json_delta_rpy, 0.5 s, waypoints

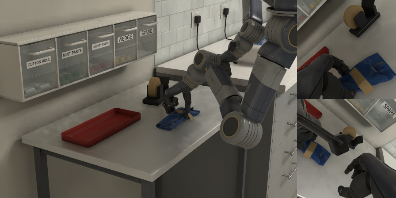R 366 -61 963, 0 -1 -100, 99 -13 0, 19, tips 15 23 125, 15 71 126, 6 43 74, -10 40 66, -22 39 60. L 462 92 885, 0 0 -100, -100 9 0, 30, tips 15 -19 124, 24 -64 125, 6 -65 124, -10 -41 58, -21 -41 52. Base. Camera -152 1496 1443, 44 -84 -31, -89 -46 -1

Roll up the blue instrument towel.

{"right": {"position": {"x": 0.0, "y": 0.1, "z": 0.0}, "thumb": {"thumb_x": 0.1, "thumb_y": 0.0, "thumb_z": 0.0}, "index": {"index_x": -0.1, "index_y": -0.3, "index_z": -0.8}, "middle": {"middle_x": -0.1, "middle_y": 0.0, "middle_z": 0.1}, "ring": {"ring_x": 0.0, "ring_y": 0.0, "ring_z": -0.4}, "little": {"little_x": 0.5, "little_y": -0.1, "little_z": -0.4}}, "left": {"position": {"x": -0.3, "y": 0.0, "z": 3.3}, "rotation": {"roll": 0.0, "pitch": 0.0, "yaw": -0.1}, "grip": 0.09, "thumb": {"thumb_x": 0.9, "thumb_y": -15.3, "thumb_z": -2.0}, "index": {"index_x": -1.5, "index_y": 9.0, "index_z": -1.7}, "middle": {"middle_x": 0.1, "middle_y": 7.1, "middle_z": -1.3}, "ring": {"ring_x": -0.5, "ring_y": -2.2, "ring_z": -0.6}, "little": {"little_x": 0.2, "little_y": -0.2, "little_z": -0.8}}, "base": {"forward": -0.1, "left": 0.2, "turn_left": 0.0}}
